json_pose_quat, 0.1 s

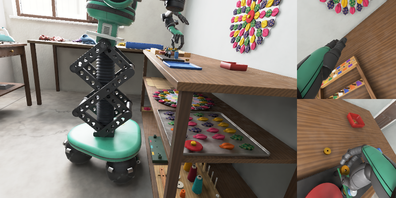R 432 89 885, 0 1 -100, 67 -74 -1, 23, tips 11 27 122, 30 64 124, 6 67 124, -10 43 56, -22 41 51. L 471 392 1053, 0 0 -100, -100 0 0, 29, tips 56 -104 74, 27 -143 97, 5 -153 102, -18 -145 97, -39 -121 88. Base. Camera 144 -1160 916, 10 94 -31, 99 -7 9
{"right": {"position": [0.432, 0.089, 0.885], "rotation": [0.004, -0.932, -0.362, 0.001], "gripper": 0.023, "thumb": [0.011, 0.027, 0.122], "index": [0.030, 0.064, 0.124], "middle": [0.006, 0.067, 0.124], "ring": [-0.010, 0.043, 0.056], "little": [-0.022, 0.041, 0.051]}, "left": {"position": [0.471, 0.392, 1.053], "rotation": [0.001, 0.707, -0.707, -0.001], "gripper": 0.029, "thumb": [0.056, -0.104, 0.074], "index": [0.027, -0.143, 0.097], "middle": [0.005, -0.153, 0.102], "ring": [-0.018, -0.145, 0.097], "little": [-0.039, -0.121, 0.088]}, "base": [0.000, 0.000, 0.000]}

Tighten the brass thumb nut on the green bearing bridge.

{"right": {"position": [0.431, 0.088, 0.884], "rotation": [0.001, -0.891, -0.453, -0.002], "gripper": 0.029, "thumb": [0.013, 0.024, 0.123], "index": [0.027, 0.068, 0.125], "middle": [0.006, 0.068, 0.124], "ring": [-0.010, 0.042, 0.060], "little": [-0.022, 0.040, 0.054]}, "left": {"gripper": 0.030, "index": [0.027, -0.144, 0.096], "little": [-0.040, -0.123, 0.085]}}
